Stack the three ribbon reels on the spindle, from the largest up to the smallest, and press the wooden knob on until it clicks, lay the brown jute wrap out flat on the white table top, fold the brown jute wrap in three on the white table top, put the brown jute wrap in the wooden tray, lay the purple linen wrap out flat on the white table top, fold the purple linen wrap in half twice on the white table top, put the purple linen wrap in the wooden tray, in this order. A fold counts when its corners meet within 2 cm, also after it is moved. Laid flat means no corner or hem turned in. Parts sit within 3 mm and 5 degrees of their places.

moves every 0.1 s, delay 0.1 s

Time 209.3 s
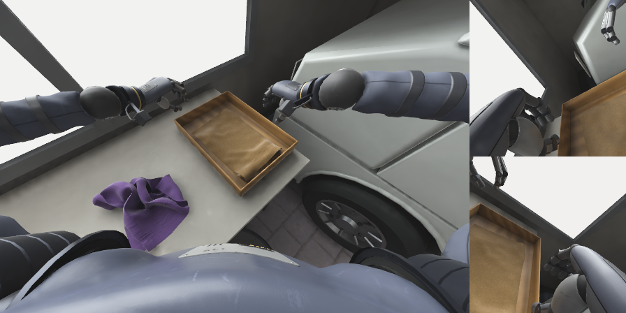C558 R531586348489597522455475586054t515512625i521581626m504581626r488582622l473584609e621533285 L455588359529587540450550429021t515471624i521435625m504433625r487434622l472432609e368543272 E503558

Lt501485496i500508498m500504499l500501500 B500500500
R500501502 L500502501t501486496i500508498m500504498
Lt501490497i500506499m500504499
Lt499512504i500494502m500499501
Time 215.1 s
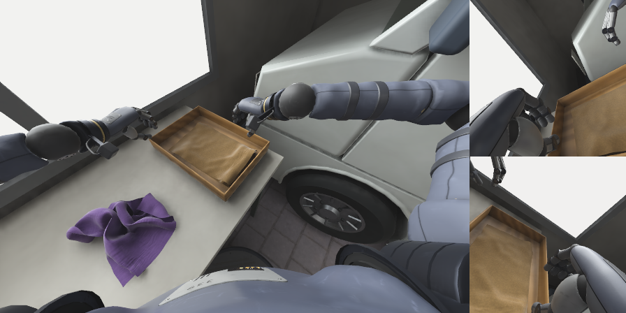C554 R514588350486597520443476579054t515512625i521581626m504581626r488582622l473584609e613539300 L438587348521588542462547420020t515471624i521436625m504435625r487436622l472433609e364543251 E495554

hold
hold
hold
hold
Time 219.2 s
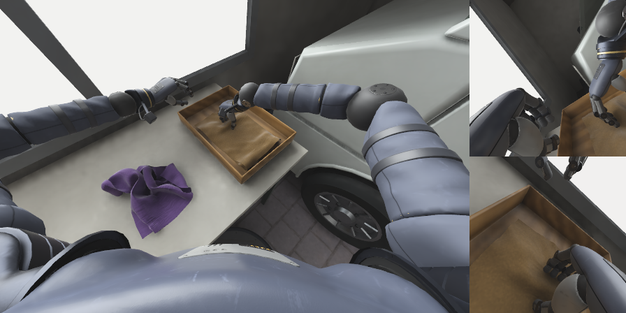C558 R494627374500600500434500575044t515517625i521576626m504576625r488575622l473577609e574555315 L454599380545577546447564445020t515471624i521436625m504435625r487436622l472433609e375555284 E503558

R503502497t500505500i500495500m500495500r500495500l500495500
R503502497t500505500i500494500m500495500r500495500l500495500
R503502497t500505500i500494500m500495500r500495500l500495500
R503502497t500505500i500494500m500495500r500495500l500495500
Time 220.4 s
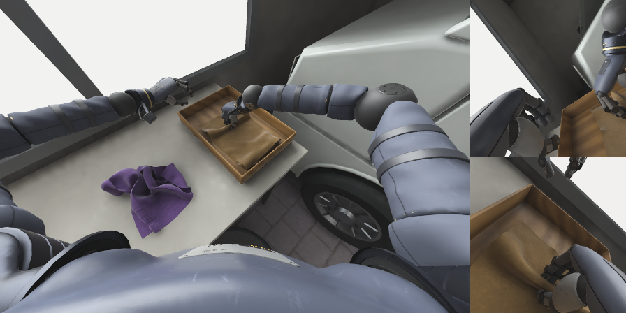C558 R496627371500600500434500575013t515532625i521560626m504558626r488557622l473559609e578554314 L454599380545577546447564445020t515471624i521436625m504435625r487436622l472433609e375555284 E503558

R503503497t500508499m500494499r500494500l500495500
R503503497t500504499i500498499m500494500r500494499l500495500
R503503497r500493499l500495500
R503503497m500493499l500496500
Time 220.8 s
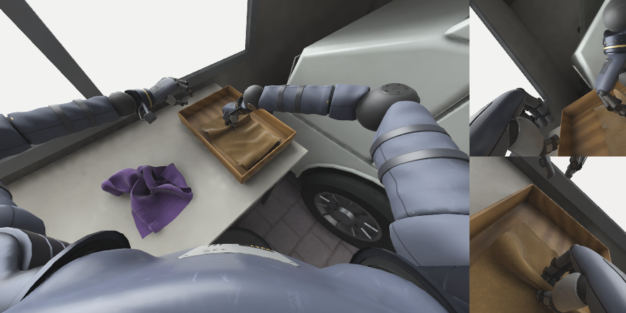C558 R497627371500600500434500575011t515530626i521558626m504555626r487552622l473552609e579554314 L454599380545577546447564445020t515471624i521436625m504435625r487436622l472433609e375555284 E503558

Rt501510498i499495499m500498499r500497499l500498500
Rt502518495i499491497m500497497
R501502499500500500500t502525492i499487496m501495497
R501496499503500503500t503527491i499486495m501494497
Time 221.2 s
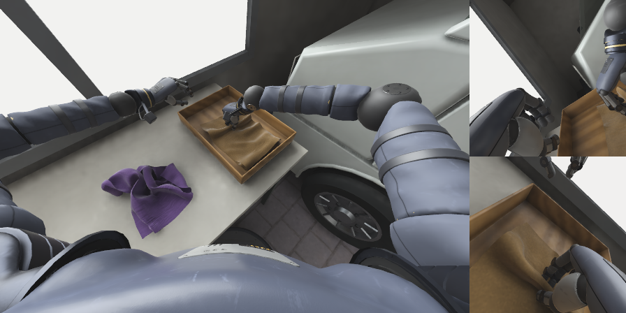C558 R497627370500600500434500575009t515532625i521557626m504553625r487549622l473550609e579554314 L454599380545577546447564445020t515471624i521436625m504435625r487436622l472433609e375555284 E503558

R501489500506500506500
R501483501509500508500m500494497
R500480500510500509500e518499494
R499482500509500508500
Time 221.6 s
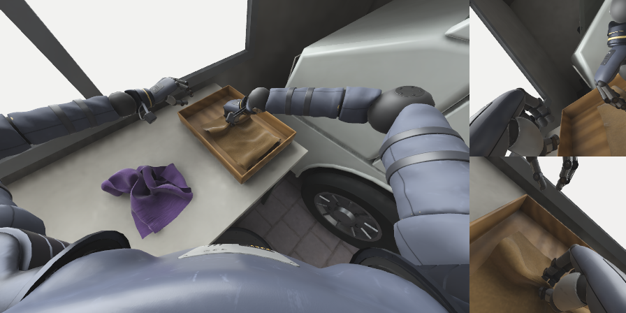C558 R497621371491599510435486574002t514537624i520555626m504553626r487549622l473550609e584554312 L454598380545577546447564445020t515471624i521436625m504435625r487436622l472433609e375554284 E503558

R499487500506500506500
R500494500503500503500i500488495
hold
hold
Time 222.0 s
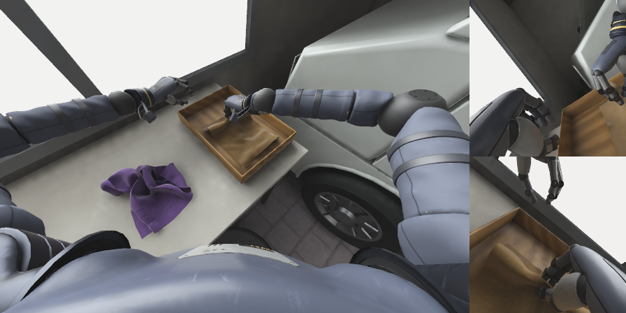C558 R496616371484597518436476573002t514537624i521555626m504553626r487550622l473550609e590555310 L454598380545577546447564445020t515471624i521436625m504435625r487436622l472433609e375554284 E503558

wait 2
R500493500503500503500
R500486500506500505500
R501483500508500507500
R500482500508500507500
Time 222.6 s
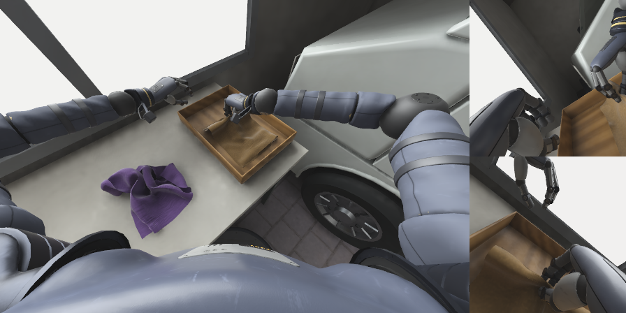C558 R496613371481596522437470572002t514537624i522555626m504553626r487550622l473550609e592557309 L454598380545577546447564445020t515471624i521436625m504435625r487436622l472433609e375554284 E503558

R500484499507500506500
R499488500505500505500
R500494500503500503500
hold
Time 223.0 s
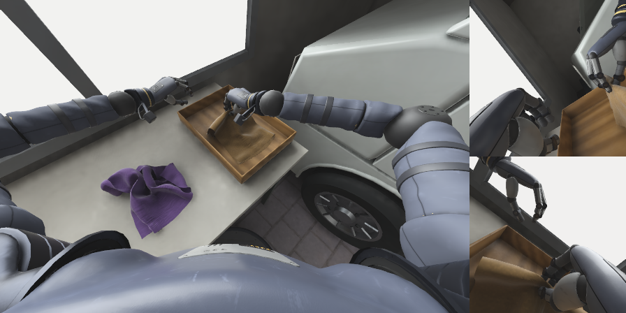C558 R496606372472591532440458568002t514537624i522555626m504553626r487550622l473550609e596561306 L454598380545577546447564445020t515471624i521436625m504435625r487436622l472433609e375554284 E503558

hold
hold
hold
hold
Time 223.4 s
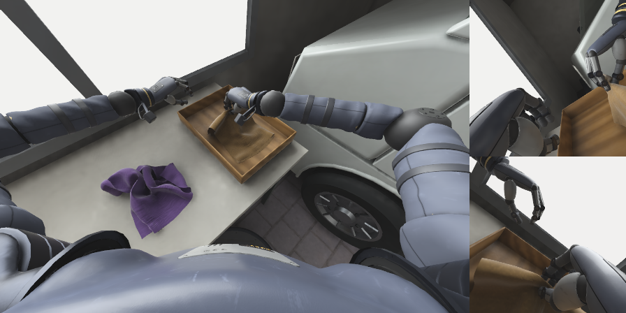C558 R496606372471590533441456568002t514537624i522555626m504553626r487550622l473550609e597562305 L454598380545577546447564445020t515471624i521436625m504435625r487436622l472433609e375554284 E503558

R499500499
hold
hold
hold
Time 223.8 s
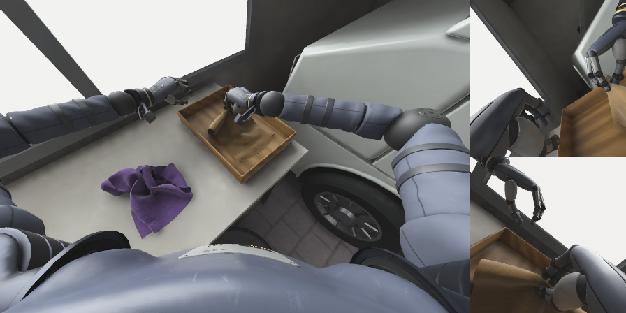C558 R496606371471590533441456568002t514537624i522555626m504553626r487550622l473550609e596562305 L454598380545577546447564445020t515471624i521436625m504435625r487436622l472433609e375554284 E503558

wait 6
R505502494
R511505488
R513508486
R512510487
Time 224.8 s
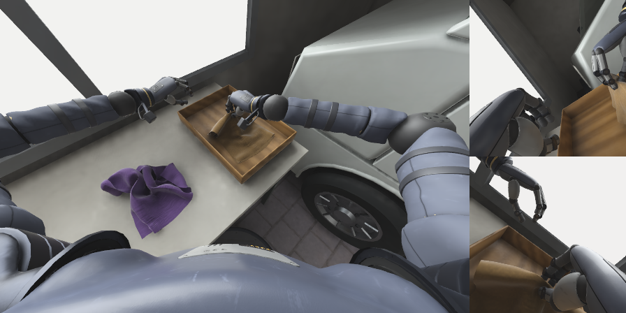C558 R499607368471590533441456568002t514537624i522555626m504553626r487550622l473550609e599564304 L454598380545577546447564445020t515471624i521436625m504435625r487436622l472433609e375554284 E503558

R509513489499500499500
R507515492498500499500
R506517493498500499500e504503496
R505516494499500499500e503503497
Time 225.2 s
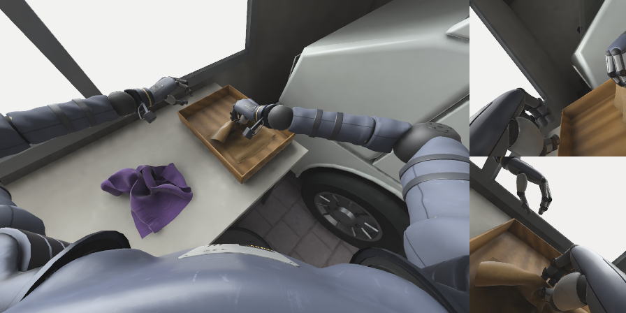C558 R503613364472591531440458568002t514537624i522555626m504553626r487550622l473550609e603567300 L454598380545577546447564445020t515471624i521436625m504435625r487436622l472433609e375554284 E503558

R503509496499500499500e500503499
R501503499
hold
hold
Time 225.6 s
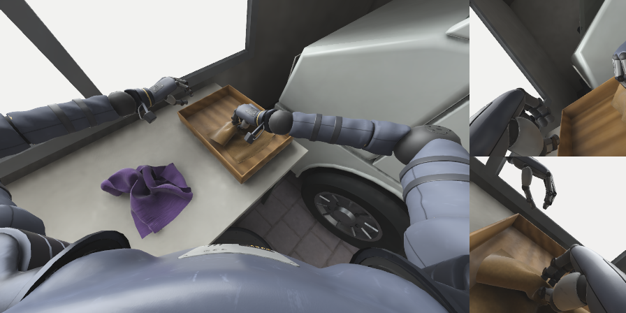C558 R504617362473591530440459569002t514537624i522555626m504553626r487550622l473550609e604568299 L454598380545577546447564445020t515471624i521436625m504435625r487436622l472433609e375554284 E503558

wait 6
R497505503497500497500
R495510506494500494500
R493511507493500494500
R494509506494500495500
